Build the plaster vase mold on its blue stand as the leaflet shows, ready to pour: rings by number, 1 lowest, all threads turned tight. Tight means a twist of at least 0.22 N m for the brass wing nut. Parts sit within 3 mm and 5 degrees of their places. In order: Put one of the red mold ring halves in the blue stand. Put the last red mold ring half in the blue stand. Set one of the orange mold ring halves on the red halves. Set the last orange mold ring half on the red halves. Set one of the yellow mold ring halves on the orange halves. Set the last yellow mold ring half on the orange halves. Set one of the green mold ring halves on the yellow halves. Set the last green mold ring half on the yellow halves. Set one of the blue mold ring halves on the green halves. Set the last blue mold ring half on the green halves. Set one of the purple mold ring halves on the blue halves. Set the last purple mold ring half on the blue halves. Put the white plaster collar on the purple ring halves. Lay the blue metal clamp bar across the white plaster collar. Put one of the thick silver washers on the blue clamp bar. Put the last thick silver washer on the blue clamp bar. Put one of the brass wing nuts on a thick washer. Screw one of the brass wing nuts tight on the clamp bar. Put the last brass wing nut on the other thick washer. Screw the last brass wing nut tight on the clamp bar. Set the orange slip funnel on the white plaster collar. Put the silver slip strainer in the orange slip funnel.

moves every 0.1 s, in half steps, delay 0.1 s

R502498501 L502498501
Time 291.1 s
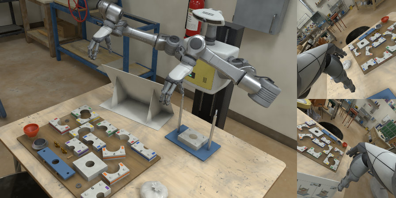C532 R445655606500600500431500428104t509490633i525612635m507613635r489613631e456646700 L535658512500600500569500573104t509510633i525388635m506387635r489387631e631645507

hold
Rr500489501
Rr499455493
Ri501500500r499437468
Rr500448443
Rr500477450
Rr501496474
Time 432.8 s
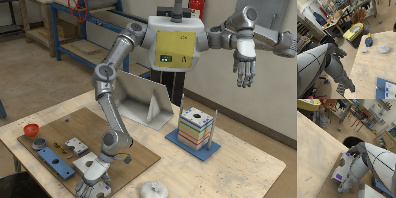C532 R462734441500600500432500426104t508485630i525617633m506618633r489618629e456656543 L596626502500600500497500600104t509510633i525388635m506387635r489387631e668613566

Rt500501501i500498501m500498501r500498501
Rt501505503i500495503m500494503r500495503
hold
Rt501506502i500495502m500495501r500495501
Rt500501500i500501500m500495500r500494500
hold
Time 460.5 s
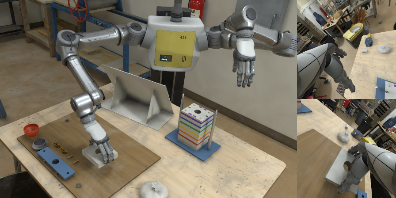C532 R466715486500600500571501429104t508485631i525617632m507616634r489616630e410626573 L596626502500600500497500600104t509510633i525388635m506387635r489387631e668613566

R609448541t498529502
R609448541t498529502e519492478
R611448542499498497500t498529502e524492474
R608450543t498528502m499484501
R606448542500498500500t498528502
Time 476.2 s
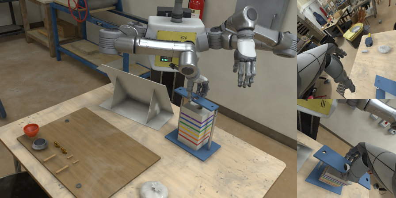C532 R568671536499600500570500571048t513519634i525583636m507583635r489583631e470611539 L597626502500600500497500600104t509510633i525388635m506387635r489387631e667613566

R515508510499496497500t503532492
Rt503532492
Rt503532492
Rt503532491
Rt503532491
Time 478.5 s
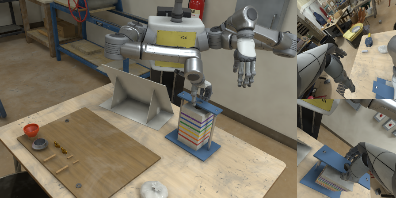C532 R570679537500600500568500573048t513519634i525583636m507583635r489583631e472616538 L596626502500600500497500600104t509510633i525388635m506387635r489387631e668613566

R496508503t503532491
R496508503t503532492
R498508504t503532492
R498508504t503532491
R499508502t503532491
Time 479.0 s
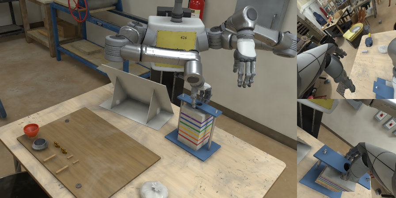C532 R569682537500600500568500573048t513519634i525583636m507583635r489583631e472617538 L596626502500600500497500600104t509510633i525388635m506387635r489387631e668613566

R497504501t503532491
R496496503t502532491m499490498
Rt502532491
Rt502532491
Rt502532491
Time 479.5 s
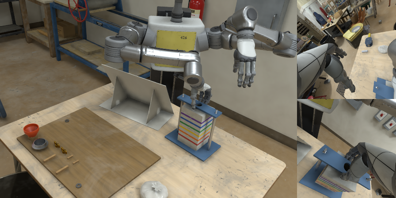C532 R569682537500600500568500573048t513519634i525583636m506583635r489583631e472618538 L597626502500600500497500600104t509510633i525388635m506387635r489387631e668613566

Rt502532491
Rt502532491
R497498501t501521496i499488498m500493499r500497499
Rt500505500i500497500m500498500r500499500
R499496502t500499500i500501500m500501500r500501500
hold
Rt500501500i500501500m500501500r500501500
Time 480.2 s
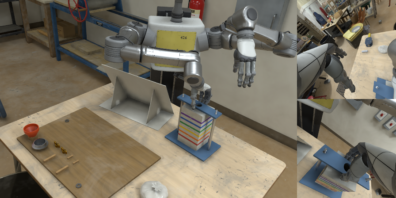C532 R569682537500600500568500573052t513516634i525585636m506585636r489584631e472618538 L596626502500600500497500600104t509510633i525388635m506387635r489387631e668613566

Rt500500499i500501500m500501500r500502500
Rt500497500i500504500m500504500r500504500
Rt499493500i500507500m500507500r500507500
Rr500506500
Rt500497500i500502500m500503500r500503500
R496494503m501500500
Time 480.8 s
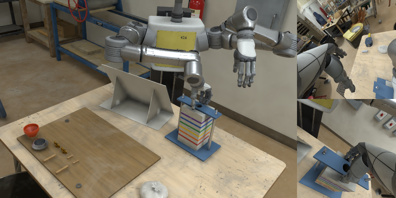C532 R570682537500600500568500573065t512510634i525591636m506591636r489592631e472617538 L597626502500600500497500600104t509510633i525388635m506387635r489387631e668613566

R498492504t500501500m500499500
R499494502
hold
hold
hold
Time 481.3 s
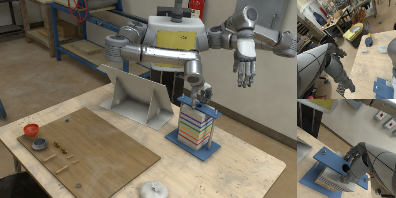C532 R570681537500600500568500573064t512511634i525591636m506591636r489592631e472617538 L597626502500600500497500600104t509510633i525388635m506387635r489387631e668613566

hold
Rt499496501i498505501m500490496r499495499
Rt498489501i496513501m499474484r499479491
Rt497483500i494514500m500460461r499457470
Rt498484498i494515497m501470454r501459454
Rm501485469r500477456
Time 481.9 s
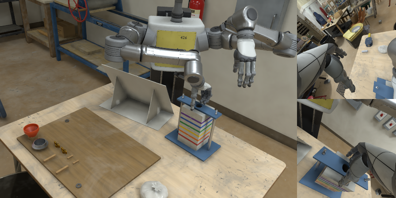C532 R570681537500600500568500573069t509493634i519607636m506550597r488549601e472617538 L596626502500600500497500600104t509510633i525388635m506387635r489387631e668613566

Rm501496487r501494475
Rm500499493r501499490
Rr501500494
Rr500501495
Rr500501497
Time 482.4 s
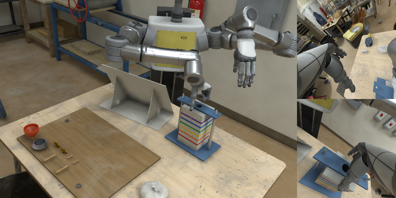C532 R570681537500600500568500573074t509490633i517613634m506547580r489543572e472617538 L596626502500600500497500600104t509510633i525388635m506387635r489387631e668613566

R492488503t501506501i499492502
R477462507t501509501i499489502
R451444510500502500500t502511501i500487501
R414450517500506500500t502510500i500489500e417468525
R384464520500508500500t502510498i500491497e392474537
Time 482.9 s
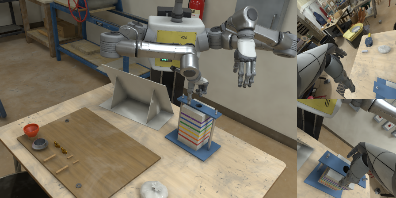C532 R560673538500600500570500572054t511502634i516597636m506547580r489543571e461612541 L597626502500600500497500600104t509510633i525388635m506387635r489387631e667613566

R370474522500508500500t502510494i500491493e379480549
R370484522502508501500t502510492i500491491e383490555
R372492523502510501500t502510490i500491491e386498563
R372502523502510501500t502510494i500491495e390500572
R370512522501510503500t502509497i500496498e396504579
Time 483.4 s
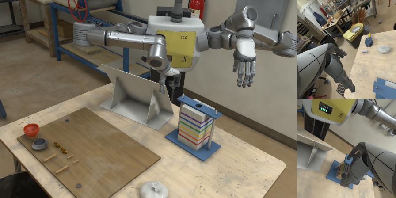C532 R527669544501600499575500566029t514519623i516581624m506547580r489543571e430608557 L596626502500600500497500600104t509510633i525388635m506387635r489387631e668613566

R372522523503512504500t501506499i500497499e405508583
R374530522502512501500t500501501i500498499e411512589
R377538521502512501500t498499503i501492498m500500499r500500499e421510591
R379546522501512503500t499494500i500498500m501500500r500500501e433510590
R381552521501514503500t500499498r500500501e442510590
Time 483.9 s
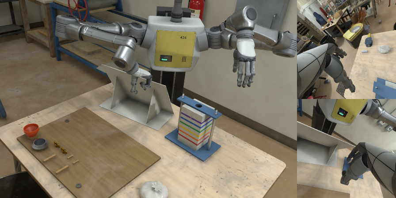C532 R494678549501600500582500557023t515522624i517574623m507547579r489543571e407610582 L596626502500600500497500600104t509510633i525388635m506387635r489387631e668613566

R384554520501514503500m500500501e452506586
R384556520501514503500t501503499
R384554520499512502500t500504499i500496499r500500499
R383554522499512502500t501511498i502489497m500500497r500500497
R384554520501514503500t500502500i500501500m500501500r500500499
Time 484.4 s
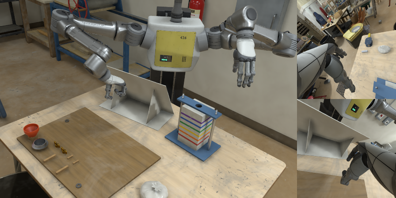C532 R464692554501600499588499547017t516526621i518572622m507547580r489544571e396611605 L596626502500600500497500600104t509510633i525388635m506387635r489387631e667613566

R384556520501514503500i499504501m500500501r500500501
R384556520499512502500
R384556520499510502500
R386556521501510503500
R387556519501510503500
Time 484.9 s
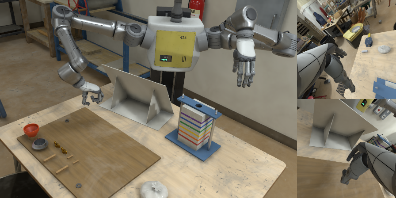C532 R433707559501600500593499537020t516525622i517576623m507547580r489544572e393611617 L596626502500600500497500600104t509510633i525388635m506387635r489387631e667613566

R384554520499510502500
R386556521499510502500
R389562520501508503500e498522481
R406566517501506503500
R438566510
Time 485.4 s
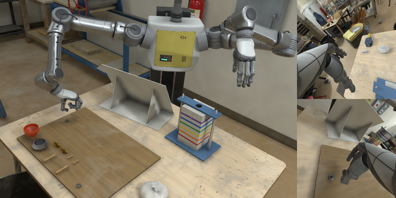C532 R404723564501600500596499529020t516525622i517576623m507547580r489544572e392616616 L596626502500600500497500600104t509510633i525388635m506387635r489387631e668613566

R468556507
R489530504
hold
R504498502
hold
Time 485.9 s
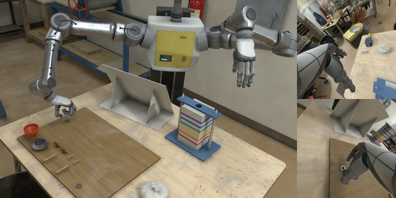C532 R400731565500600500596500529020t516525622i517576623m507547580r489544572e392620613 L596626502500600500497500600104t509510633i525388635m506387635r489387631e668613566

hold
hold
R504498500
hold
hold
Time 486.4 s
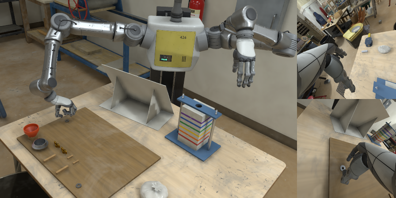C532 R400731565500600500596500529020t516525622i517576623m507547580r489544572e392620613 L596626502500600500497500600104t509510633i525388635m506387635r489387631e668613566

hold
R501512503
R501528503
R501532503
R502526501
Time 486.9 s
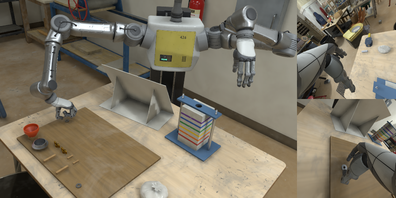C532 R400736565500600500596499529020t516525622i517576623m507547580r489544572e392623611 L596626502500600500497500600104t509510633i525388635m506387635r489387631e668613566

R504514502
hold
hold
Rt500501500i500499500
Rt501505500i501496500
hold
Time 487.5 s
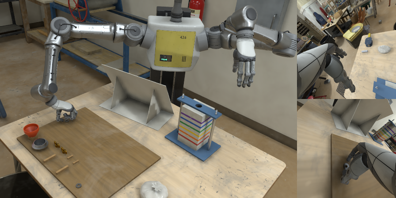C532 R401738565500600500596500529019t516526622i517575623m507547580r489544572e392624610 L596626502500600500497500600104t509510633i525388635m506387635r489387631e668613566

Rt501504500i501496500
Rt501504500i500496500
Rt501504500i500496500
Rt501504500i500496500
Rt500504500i500496500
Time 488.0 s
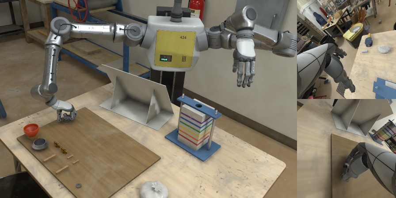C532 R400738565500600500596500529009t517533622i518569623m507547580r489544572e392624610 L596626502500600500497500600104t509510633i525388635m506387635r489387631e668613566

Rt500504501i500496501
Rt500502499i500498499
Rt500507497i501493497m500500497r500500497
Rt501511496i502490495
Rt501511496m500500496r500500497
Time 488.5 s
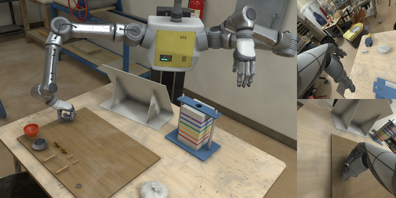C532 R401738565500600500596500529006t517534622i518567623m507547579r489544570e392624610 L596626502500600500497500600104t509510633i525388635m506387635r489387631e667613566

Rt501513496i502489496m500500497r500500497
Rt501514495i502488495m500500497r500500497
Rt501514495i502487495m500500497r500500497
Rt501515495i502486494m500500497r500501497
R500494500t501515495m500500497r500501497
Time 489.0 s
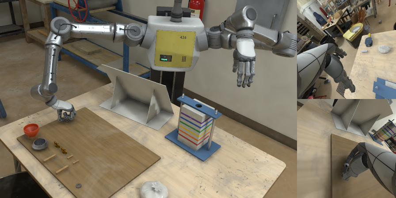C532 R401738565500600500596500529006t517535622i519567623m507547574r489544565e392624610 L596626502500600500497500600104t509510633i525388635m506387635r489387631e667613566

R501472494499502502500t501515494m500500497r500501497
R503448479499506502500t502515494m500500497r500501497
R503444446500516500500t502515494m500501497
R503458410500528500500t501515494r500501499e510504460
R502476393500540500500t501515494m500501499r500501499
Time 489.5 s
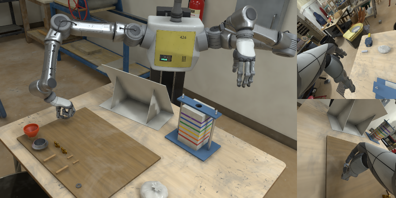C532 R401729557500600500598500521006t517535622i518567624m507547569r489545561e393622608 L596625503500600500497500600104t509510633i525388635m506387635r489387631e668613566

R500484387498546499500t501515494m500501499
R502486394498548499500t501514495i502488494
R502484399497550501500t501515494i502486493
R502486399499552502500t501515494e518514453
R502486397499552502500t501515494
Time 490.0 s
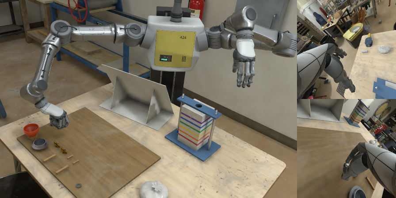C532 R400725528500600501598500479007t517535622i518567624m507549568r489546560e396626597 L596626502500600500497500600104t509510633i525388635m506387635r489387631e668613566

R502486393497550501500t501515494
R502486393497548501500t501515494
R502490393497544501500t501515494i503486493
R501494396496538503500t501515494e530540446 Le499502497
R501510419496526503500t501515494e530548450
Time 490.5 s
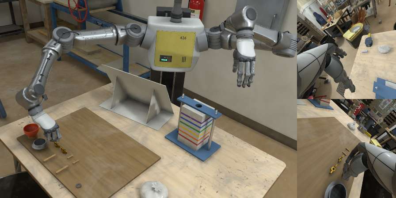C532 R401722499501600501580500440007t517535622i518567624m507549568r489546560e403633583 L596626502500600500497500600104t509510633i525388635m506387635r489387631e667613566

R502524450499514502500t501515494
R501520479t501515495
Rt501515495
R501498503496500503500t501512495i501488494
Rt501508497i501492496
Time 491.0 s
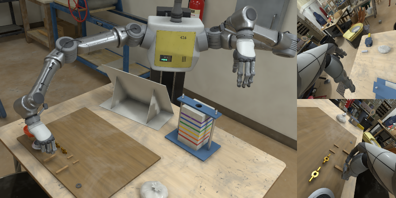C532 R400726490500600501574500433006t517535623i519567624m507549568r489546560e406638578 L596626502500600500497500600104t509510633i525388635m506387635r489387631e668613566

Rt501506497i501494497
R504500502t501507498
R504508502t501506498
R501518503
R501526503
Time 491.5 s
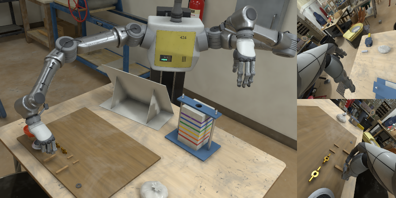C532 R401727490500600500574500433007t517535622i519567624m507549568r489546560e407639577 L596626502500600500497500600104t509510633i525388635m506387635r489387631e668613566

R501530503
R503526504
R504518502
R503508504
hold
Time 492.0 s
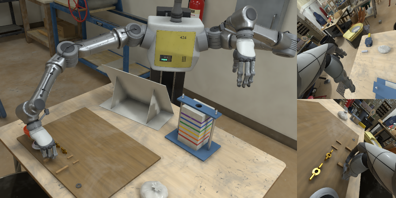C532 R401734490500600500574500433007t517535622i519567624m507549568r489546560e408644576 L596626502500600500497500600104t509510633i525388635m506387635r489387631e668613566

R501498503
hold
hold
R502496501t501505498i500496498
Rt500502500i500498500
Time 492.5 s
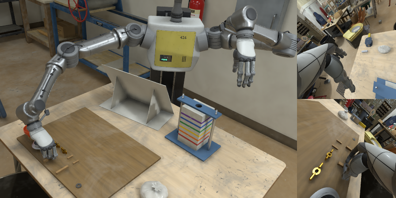C532 R400734490500600500574500433007t517535622i519567623m507549568r489546560e408644576 L596626502500600500497500600104t509510633i525388635m506387635r489387631e668613566

Rt500499500i500501500
R503496504
Rt500498500
Rt499496500i499504500m500499504r500499504
Rt499493500i499507500m500498508r500499506
